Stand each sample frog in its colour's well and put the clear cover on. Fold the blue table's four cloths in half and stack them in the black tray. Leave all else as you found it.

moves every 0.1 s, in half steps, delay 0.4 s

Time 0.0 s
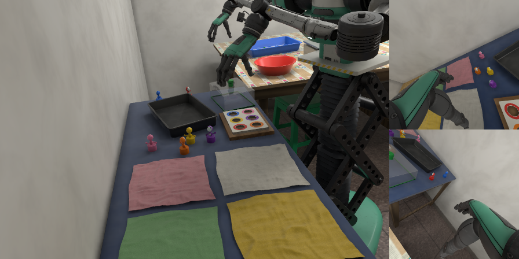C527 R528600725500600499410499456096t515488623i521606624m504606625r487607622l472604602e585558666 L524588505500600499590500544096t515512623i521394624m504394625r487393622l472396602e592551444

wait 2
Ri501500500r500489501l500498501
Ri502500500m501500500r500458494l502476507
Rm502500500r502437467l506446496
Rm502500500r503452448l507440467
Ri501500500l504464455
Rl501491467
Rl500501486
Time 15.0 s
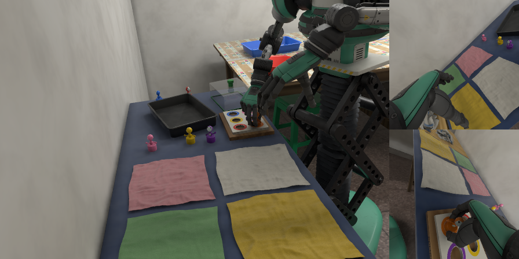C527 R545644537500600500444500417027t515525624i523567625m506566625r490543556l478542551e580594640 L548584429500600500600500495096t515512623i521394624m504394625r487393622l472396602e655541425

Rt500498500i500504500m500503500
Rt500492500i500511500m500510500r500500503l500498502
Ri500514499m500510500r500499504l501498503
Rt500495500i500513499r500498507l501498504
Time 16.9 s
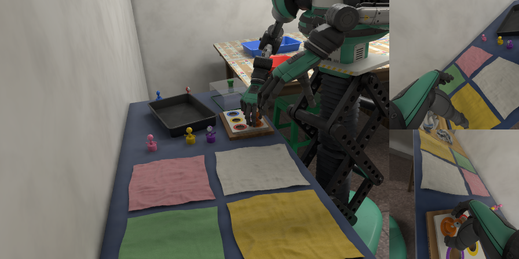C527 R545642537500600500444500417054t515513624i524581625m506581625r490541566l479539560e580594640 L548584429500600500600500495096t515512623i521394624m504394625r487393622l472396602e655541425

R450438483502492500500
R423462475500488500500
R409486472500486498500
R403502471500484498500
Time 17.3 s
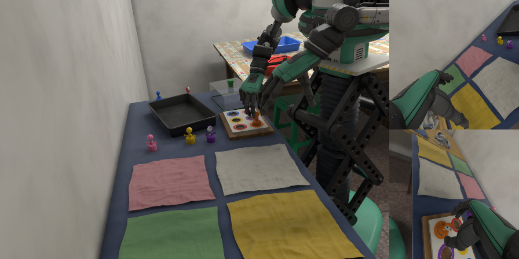C527 R545630537500600500444500417054t515512624i524581625m506581625r490541566l479539560e577593640 L548584429500600500600500495096t515512623i521394624m504394625r487393622l472396602e655541425

R403504471500484500500
R403506471500484500500
R405506472498484500500
R411512473498484500500
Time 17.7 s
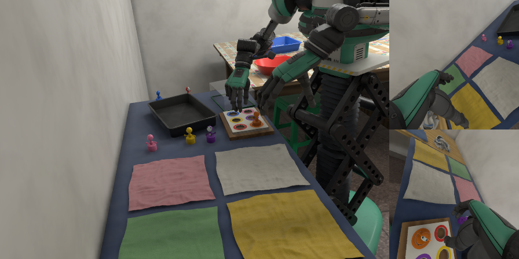C527 R530624532501600501451501413054t515512624i524581625m506581625r490541566l479539560e566594634 L548584429500600500600500495096t515512623i521394624m504394625r487393622l472396602e655541425

R421522476500486502500
R442540484500490502500
R465556492
R486564498
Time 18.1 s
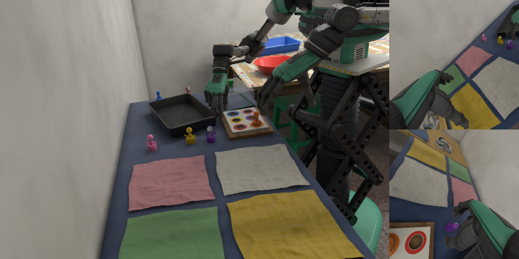C527 R511625526501600501462501407054t515512624i524582625m506581625r490541566l479539560e555593625 L548584429500600500600500495096t515512623i521394624m504394625r487393622l472396602e655541425

R498560500
R502552500
R502544502
R500538502
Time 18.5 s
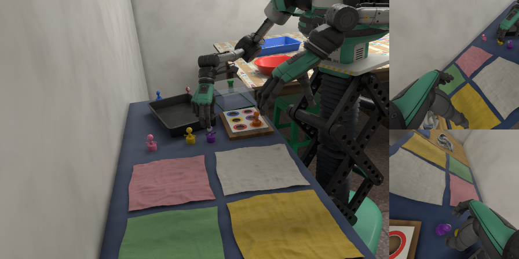C527 R500634523501600501468501405054t515512624i524582625m506581625r490541566l479539560e551592618 L548584429500600500600500495096t515512623i521394624m504394625r487393622l472396602e655541425

R500530500
R500520500
R502512500
R502506500
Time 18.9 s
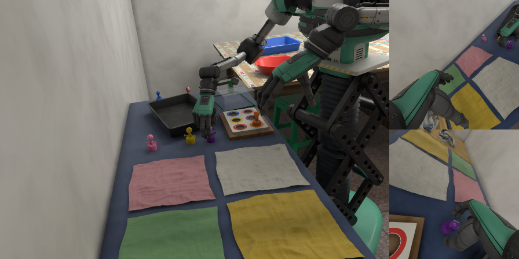C527 R500644523500600500467501405054t515512624i524582625m506581625r490541566l479539560e553594617 L548584429500600500600500495096t515512623i521394624m504394625r487393622l472396602e655541425

hold
R500500500
hold
hold
